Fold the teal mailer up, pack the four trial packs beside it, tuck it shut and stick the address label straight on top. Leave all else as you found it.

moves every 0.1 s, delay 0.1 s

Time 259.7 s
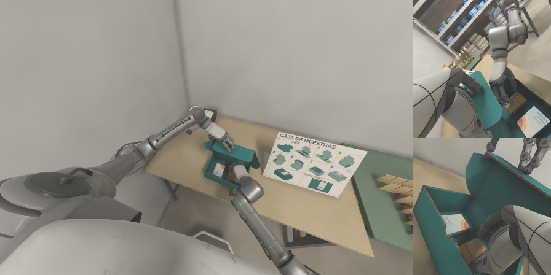C550 R541689339495595532486468594043t513520635i525579635m506578635r488580631e579646216 L520652363522597504415517549103t509508634i525389635m507387635r488389631e425619320

R492468480503490500500 Lm500512502
R491472479496487499500
R494474480492484498500
R498475483491483497500t500498500i500503500m500503500r500503500
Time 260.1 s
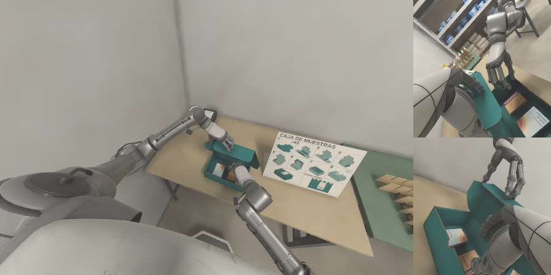C550 R538676331490594532472466590040t514522634i525579635m506578635r488580631e596641217 L520652363522598504415517549101t509508634i525390635m507392636r488389631e425619320

R505476488491483496500t499494500i500506500m500507500r500506500 Lm499507500
R510475493492482496500t499491500i500509500m500509500r500509500
R513475496493482496500t498489500i500510500m500511500r500510500 Lm499506500
R514475497494482496500t498490500i500510500m500510500r500510500 Lm499504501
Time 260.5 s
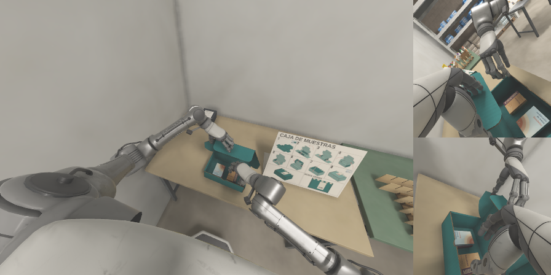C550 R540666326490598520448478583054t513516634i525586635m506586635r488587631e618627231 L520652363521598504414517549100t509508634i525390635m506393635r488389631e425619320

R514474498494481496500
R514474498494481496500 Lm500503501
R515476500494482496500 Lm500502501
R515478502496482497500
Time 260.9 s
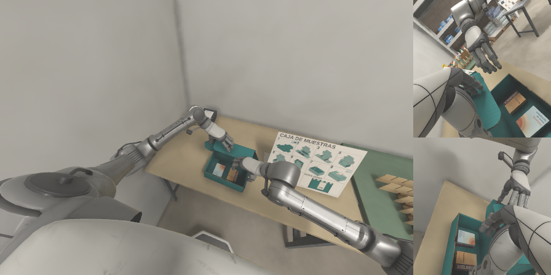C550 R546656325493599510427488567071t512508634i525594635m506595635r488595631e634606245 L520652363521598504414517549100t509508634i525390635m506393636r488389631e425619319

R515482508499481499500 Lm500501500
R515487513502481500500 Lm500501500
R515490517504482501500 Lm501500500
R514491519505482502500
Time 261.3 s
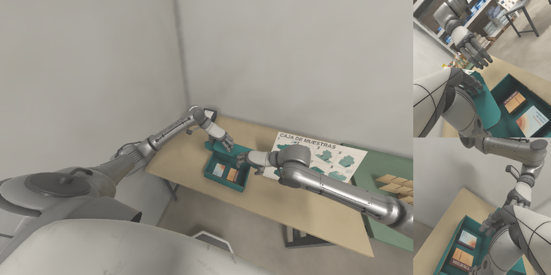C550 R552650329492599509412489545071t512508634i525594635m506595635r488595631e641587254 L520652363521598504414516549100t509508634i525390635m506392635r488389631e425619319

R514492520505482502500 Lm500499501
R514492521505482502500
R514493521505482502500
R513495519505483502500 Lm500498500
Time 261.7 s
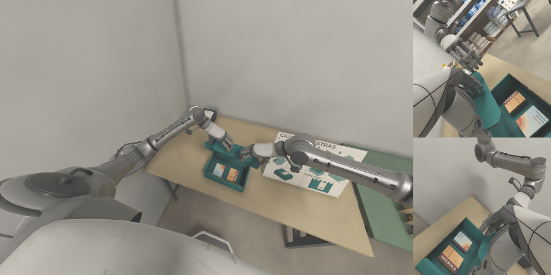C550 R558647338487598514403484520071t512508634i525594635m506595635r488595631e641577262 L520652363521598504414516549100t509508634i525390635m507392636r488389631e425619319

R510503514505487503500
R505513509504492504500 Lm500498500
R502519504502496503500
R500520501501499502500e493514501 L500499499t500499500i500502500m500502500r500501500
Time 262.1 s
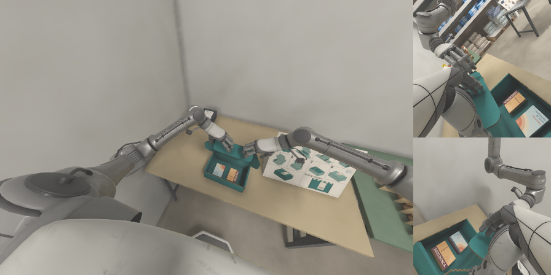C550 R561650344479596518402478502071t512508634i525594635m506595635r488595631e637583264 L519652363521598504414516549101t509508634i525390635m507390635r488389631e424619319

R500513499e496507501 L497488501500502501500t501495500i500506500m500506500r500505500
L494477503500505501500t501492500i500508500m500509500r500508500
L491480505500509500500t502490500i500510500m500510500r500510500
L488492506500512499500t502490500i500505500m500505500r500511500
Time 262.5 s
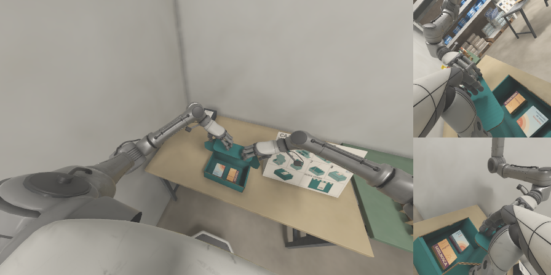C550 R561654344477596518403477501071t512508634i525594635m506595635r488595631e636585264 L518647364521598503417516553088t510501634i525398636m507397635r488396631e424615323

Rm500499501 L488498507500514498500t501496500i500505500m500505500r500505500
L488500507499514498500i500499500m500501500r500504500
L489500507499514499500t500492500i500506500m500504500
L489501507500514499500t500499500i500501500m500501500
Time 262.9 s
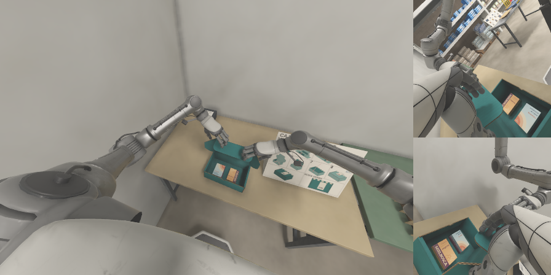C550 R561654344477596518403477501071t512507634i525594635m507595635r488595631e636585264 L513646367524597498430518569076t511495634i525402636m507402635r489404631e425610327

L489504506500514499500t500497500i500502500m500502500
L490507505500512499500t500502500m500502500
L494505503500507500500
hold
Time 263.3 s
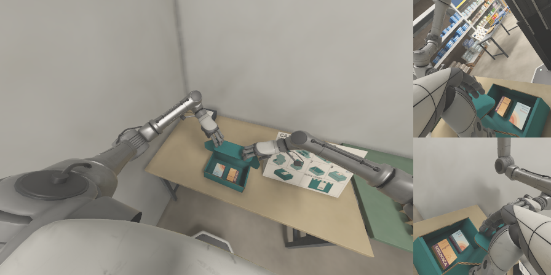C550 R561654344477596518403477501071t512507634i525594635m507595635r488595631e636584264 L509648369525597494444520581071t512492634i525405636m507405635r489405631e428607330

hold
hold
R500500500500501500500 L500505500499499499500
R501500502 L501511501498499498500
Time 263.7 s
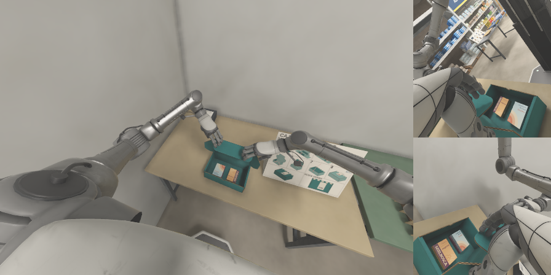C550 R561654344477596518403477502071t512507634i525594635m507595635r488595631e636585264 L509648370524597494444519581071t512492634i525405636m507405635r489405631e429608330

R501500502500501500500 L502514501498498497500
R500500502500502500500 L502512501498497496500
R496501501502504501500 L502509495499493495500
R492503499504506501500 L504505489501488495500
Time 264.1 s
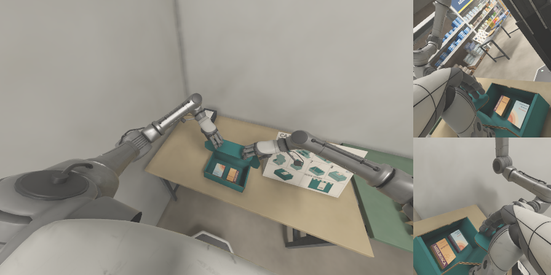C550 R562654345476595519403475504071t511507634i525594635m507594635r488595631e636585263 L510654370530595491443525578071t512492634i525405636m507405635r489405631e429611328

R487503497503506499500 L507503484503486498500
R484501497503505497500 L510501481504487500500
R484500498503502499500 L513500482502491499500
R486499499502501502500m499501500 L514499485500496497500r500501500
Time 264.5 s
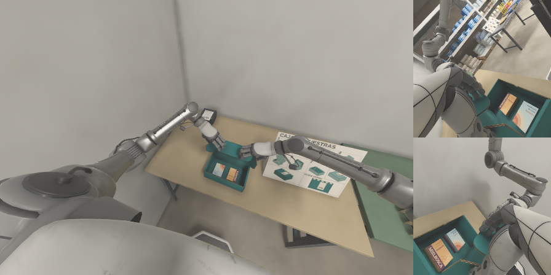C550 R557655345479595525403476509073t511506634i525594635m507594635r488595631e637586263 L514655364532595501430524567074t511495634i525405636m507406635r489405631e423618320

R491499500501500503500 L510499491499499497500t500493500i500503500m500502500r500505500
Rt501503500 L505499495t501487500i500506500m500503500
R499500499501500500500t501504500 Lt501480500i499508500m500505500r500504500
Rt501505500 Lt501484500i499505500m499503500
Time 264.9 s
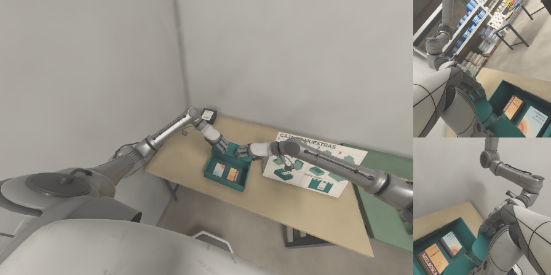C550 R554655345477594526404473509074t511505634i525594635m506595635r488595631e636587262 L517655361535594501429526565069t511493634i525409636m507407635r489409631e423619318

Lt500489500i500503500m499505500r500503500
Lt500494499i500502500m499506500r500506500
Rt501506500 Lt500497500m500506500r500507500
Rm501499500 Lt500498500
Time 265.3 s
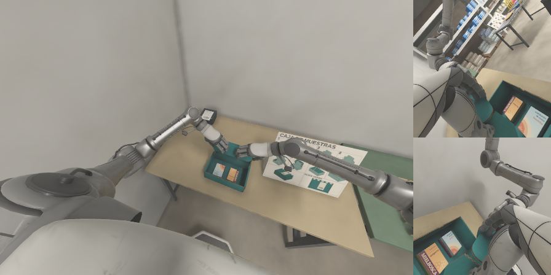C550 R554655345477593527404474509074t511505633i525594635m506595635r488595631e636587263 L517655361536593500429527565058t513485634i524414636m506409635r489413631e423619318

R499499499t501506501 Lt500499500i500499500m500503500
Lt500499500
Lr500502500
Lt500499500i500499500
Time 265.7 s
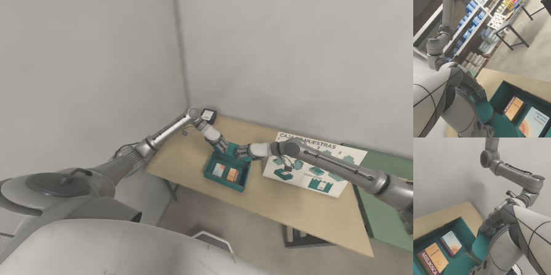C550 R554655345477593527404474509071t512507634i525594635m507595635r488595631e636587263 L517655361536593500429527565058t512487634i524413636m507412635r489415632e423619318

hold
Li500499500m500501500
R497502492500497502500 L496503494500502499500t500499500
R495505484501493504500 L491506487499505497500
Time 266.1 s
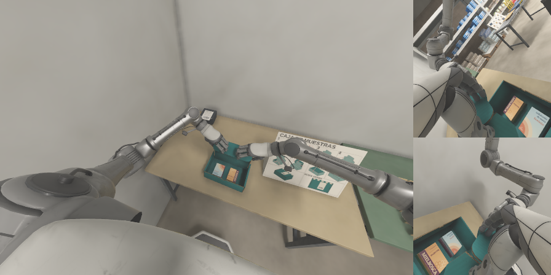C550 R553655344476593527404473508071t512508634i525594635m507595635r488595631e636588262 L517655360536593500430527566060t512488634i524412636m507412635r489415632e423620317

R493508480502491503500e498511494 L489509482498507497500
R493510480501491502500t501503500e497509497 L489511482499508498500
R493512482500491501500 L490512482499509500500
R493512483499491500500 L491513484500509502500
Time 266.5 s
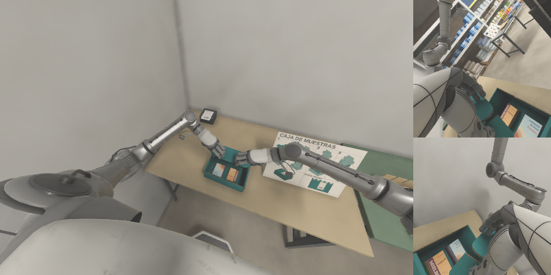C550 R551659336469592525405470495070t512508634i525594635m507595635r488595631e636591260 L513659353539592495439531573060t512489634i524412636m507412635r489415632e420621315

R494513483499491498500t500502500 L492515484501508503500
R494515484499492497500 L492517484501508503500r500501500
R493516485499492496500 L493517485501508504500
R494517486498492496500 L493518487502508504500
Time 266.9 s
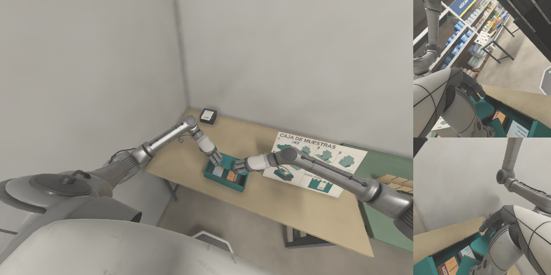C550 R549666330470593520405473484071t512508634i525594635m507595635r488595631e634594260 L509665347535593492447527580060t512489634i524412636m507413635r489414632e419622313

R495518487499492496500t500502500 L494519488503508504500
R495519488499492496500 L494519489503508504500r500501500
R496519489499492495500t500501500 L495519490502508504500
R497519490499492495500e490503512 L496520491503508505500r500501500
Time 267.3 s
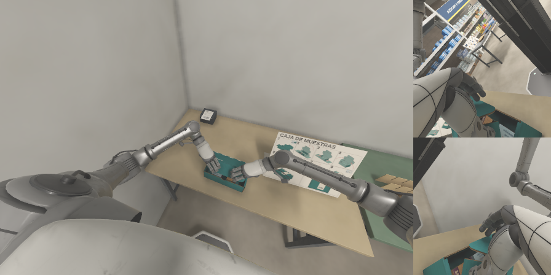C550 R547674325474595515406479474071t512508634i525594635m507595635r488595631e631597262 L507674342529595492455522587060t512489634i524412636m507413635r489413632e420623313

R497520492499493495500 L496521492504507505500
R497520493500493495500 L497521493504507504500r500501500
R498514495500495496500 L498514495502505503500r500501500
Lr500500499
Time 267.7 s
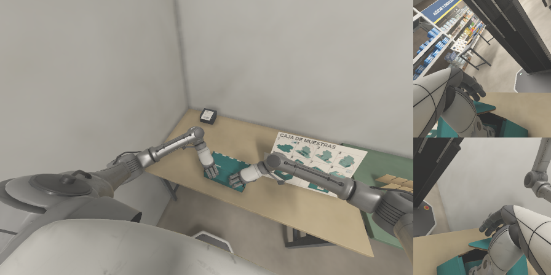C550 R546682322479597512408484465072t511507634i525594635m507595635r488595631e627598266 L505682340523597493463515591061t512489634i524412636m507413635r489412632e422624313

hold
hold
Rt500502499 Lr500500501
hold
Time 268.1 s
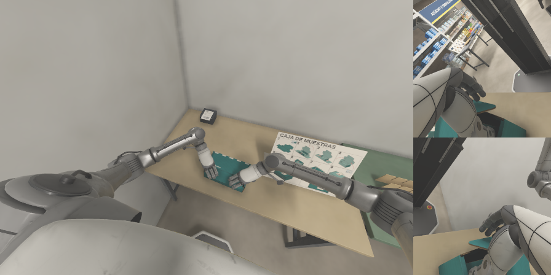C550 R546682322480597512408485465072t511507633i525594635m507595635r488595631e627598266 L505682340523597493463515592061t512489634i524412636m507413635r489411631e422624313

hold
L500500499
R499498499t500503501 L500499499r499500500
R501489500500501505500 L499490502497499497500
R505478503500504511500 L499478507492497492500
R509472505501506515500 L498473511489495489500
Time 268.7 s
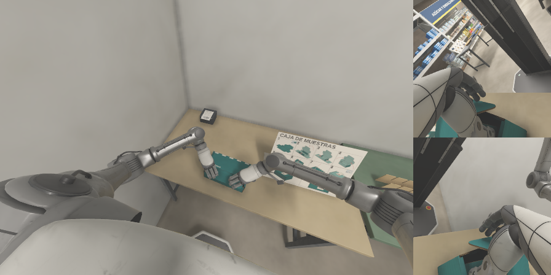C550 R547679322475596513408480466072t511507634i525594635m507595635r488595631e629598263 L505679341526596490462519591060t512489634i524412636m506413635r488409632e421623313

R511472506501506517500 L498472513489494489500r500500499
R510472505501506512500 L498471511492494492500
R506470504500505505500e511488495 L498470508497495497500t500499500
R503468502500503498500t500499500 L498468504502497502500
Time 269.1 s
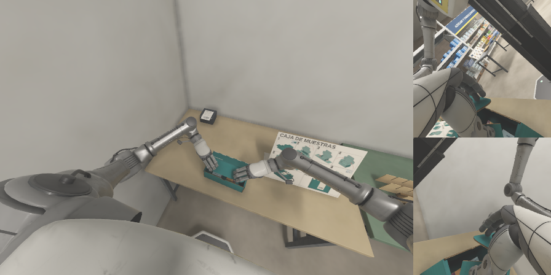C550 R550667325459590517410464474069t512509634i525594635m507595635r488595631e634597256 L504667345540590481458536584060t512488634i524412636m507412635r488409631e419620315

R502468501499502493500t500498500 L499468501505498505500i501498500m500498500r500501501
R501468500499501491500 L499467500506499506500t499504500i501495500m500494500r500497501
R502468500499501491500 L500468500506498507500t500499500i500501500m500501500r500501500
R514475502500501493500e509474504 L502476500501494506500t501496500i500505500m500505500r500505500
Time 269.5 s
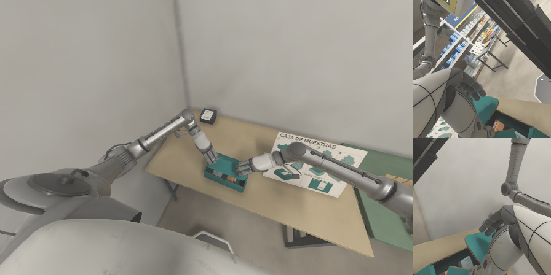C550 R551653326469593517407473477071t512508634i525594635m507595635r488595631e639584259 L504653347533594489454526585064t512489634i525409636m507409635r488408632e415615318

R527484506500501497500e508483498 L504487499495488504500t501496500i500505500m500505500r500505500
R530490513498504499500e504490499 L505492498492484503500t501496500i500504500m500504500r500505500
R523494519496508499500e499494506 L506493498492483502500t500499500i500501500m500501500r500503500
R511497522495510498500 L505494498492484502500t501490498i499506499m500503499
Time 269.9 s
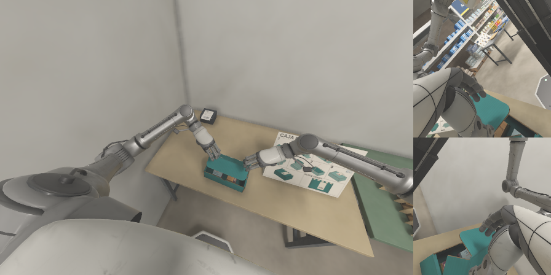C550 R562647330474595516404477482071t512508634i525594635m507595635r488595631e641578259 L506648347529595489437528573054t513485634i525415636m507415635r488414631e413616317

R502499522494512497500 L504494498492484503500t500499500i500501500m500501500
R498500522494513496500 L504493498492483503500t500496500i500503500m500502500
R498500522494512496500 L505494498493483502500t500503500i500498500m500500501
R498500522494512497500 L505494497493484502500t500501500i500499500
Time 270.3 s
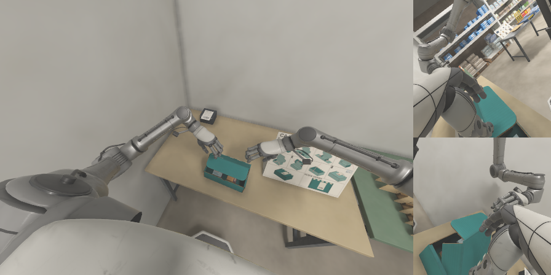C550 R563647340481597511402480501071t512508634i525594635m507595635r488595631e639577265 L508645346528595484421532551047t513481634i525418635m506417635r488415631e411618313

R499500521494512497500 L505494497492484503500
R499500521495513497500 L506494498492484503500
R499499522495513497500e490492518 L506495498492484503500
R498500521495512496500 L506496497493483503500
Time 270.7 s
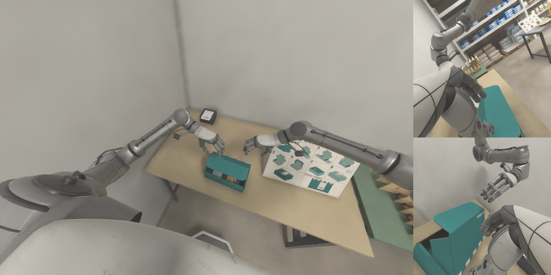C550 R563648349486599505403485521071t512508634i525594635m507595635r488595631e635574272 L510643345528594480410533527050t513482634i525416635m507416636r488415631e409620310

R499500522495512496500 L507496497493483502500
R499500522494512497500 L507496496493484502500
R499500522494513497500 L507497497492484503500
R497502522495513497500 L508498497492484503500
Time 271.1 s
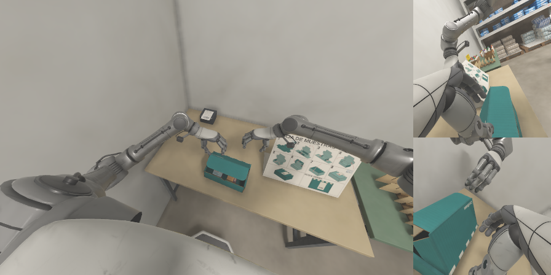C550 R563648359491600497408493539071t512508634i525594635m507595635r488595631e629572280 L513641344529593476405530501050t513482634i525416635m507416636r488415631e409623306

R497505522495512496500 L508500496493483503500e508512488
R493515518496509497500 L508500496493483503500
R487527512498505498500 L508500496493484503500
R484535507e476520512 L508501496493484503500
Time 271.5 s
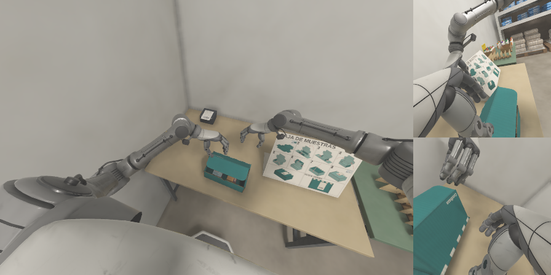C550 R561653368494599490415500553071t512508634i525594635m507595635r488595631e621575287 L517641343531591473407524474050t513482634i525416635m507416636r488415631e411628300

R484537505 L509500495493484503500
R484537504 L509500495492484503500
R484536503 L509500496492484503500
R486534502 L509500496493483503500
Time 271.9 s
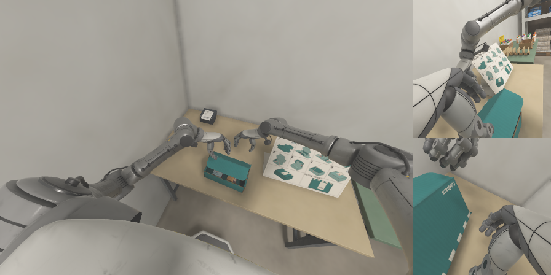C550 R554669371495599490415501553071t512508634i525594635m507595635r488595631e610585291 L521642342534589470415516450050t513482634i525416635m507416636r488415631e417633295

R489532501 L509501496493483503500
R492529499 L509501495493484503500
R494526498e479516503 L509500495493484503500
R495525498 L509500496493484504500
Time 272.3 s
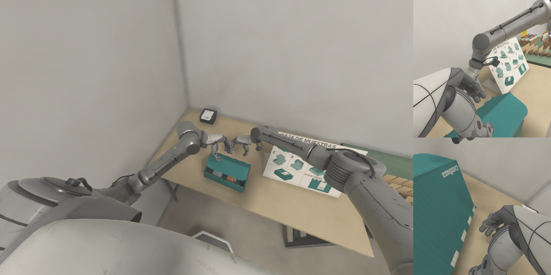C550 R550682372495599490415501553071t512508634i525594635m507595635r488595631e601593292 L524642341538587469430505429050t513482634i525416635m507416636r488415631e424638289

R496524499 L509501496493484504500
R497517499 L506500497495489502500
L503500498498496501500
R499499499
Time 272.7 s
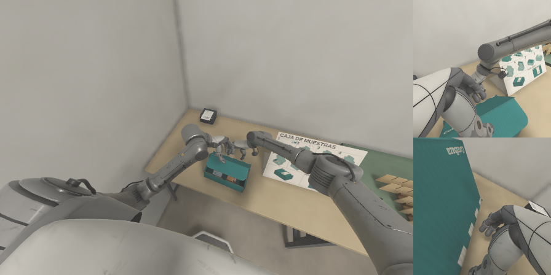C550 R549691372494599490415500553071t512508634i525594635m507595635r488595631e595598292 L527642340541585468444496417050t513482634i525416635m507416636r488415631e431640287

hold
hold
hold
hold
R500497498
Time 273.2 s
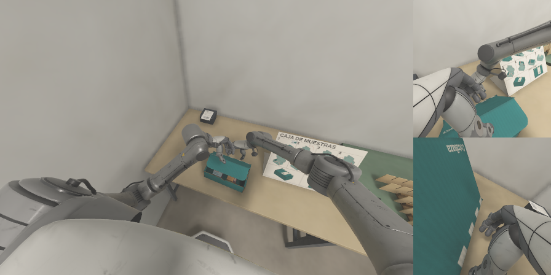C550 R548691372495599491415501553071t512508634i525594635m507595635r488595631e595598292 L528643340541586468444496417050t513482634i525416635m507416636r488415631e431640287

hold
hold
hold
R499499497 L501510496506500497500
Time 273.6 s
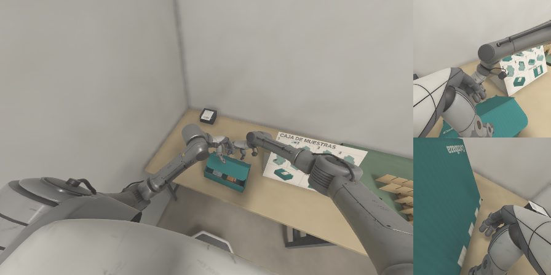C550 R549691372495599491415501553071t512508634i525594635m507595635r488595631e596597292 L528643340541586468444496417050t513482634i525416635m507416636r488415631e431640287

R498499495 L502520494511499495500
R498498493 L503526493510499496500
R499498493 L504526495506499498500
R499499494 L505524499498500501500
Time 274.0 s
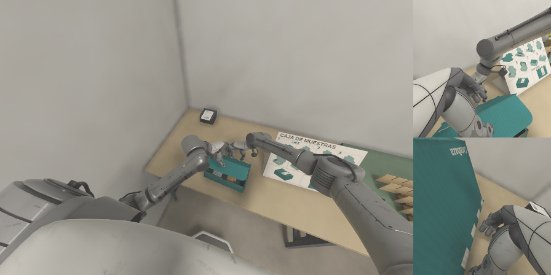C550 R548691370495599491415500553071t512508634i525594635m507595635r488595631e598597292 L529653339545587479445509417050t513482634i525416635m507416636r488415631e429643276

R499499495 L504520502491500503500
R499499496 L503511503493500503500
R498499496 L501504501
R498498495 L499501499m500500499
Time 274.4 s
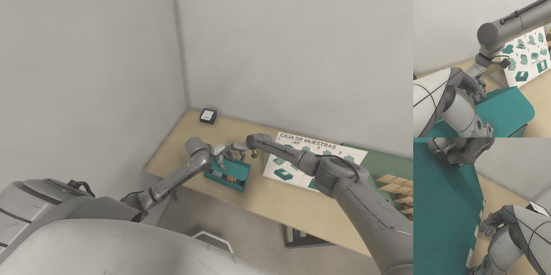C550 R547691368495599491415500553071t512508634i525594635m507595635r488595631e599597290 L530659339542586472444500417050t513482634i525416635m507416636r488415631e430643278

R499498495 L499501497502500499500
L498505496508500496500
R500499498 L498509494514500494500
L498514493517499493500
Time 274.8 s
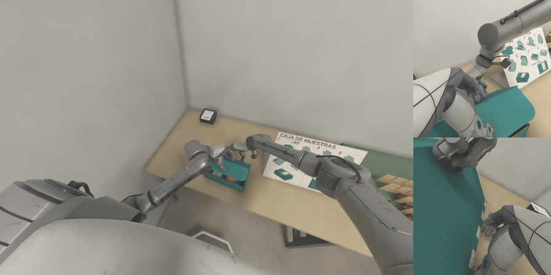C550 R547691368495599491415500553071t512508634i525595635m507595635r488595631e600597290 L530661339547587484445515418050t513482634i525416635m507416635r488415631e428644272

L498517494518499492500
L500520498517500492500
L501522501515500493500t500499500
Ri500500501 L501521501512500494500
